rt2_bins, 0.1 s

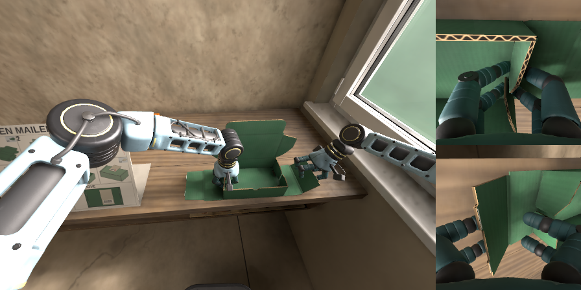R 480 -327 33, -1 45 -89, -3 89 45, 34, tips 19 -26 110, 19 25 110, -19 25 110, -19 -25 110. L 474 -36 17, 11 1 -99, -5 100 1, 0, tips 18 11 129, 19 -3 128, -19 -7 129, -19 7 129. Base. Head -1 45. Camera 131 -2 552, 71 -2 -70, -2 -100 0

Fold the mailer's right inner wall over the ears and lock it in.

0 127 131 129 117 128 128 202 128 131 126 128 124 126 128 125 126 128 131 126 128 128 128 128 128 128 255 128 128 128 128 128 128 128 128 128 128 128 128 128 128 128 128 128
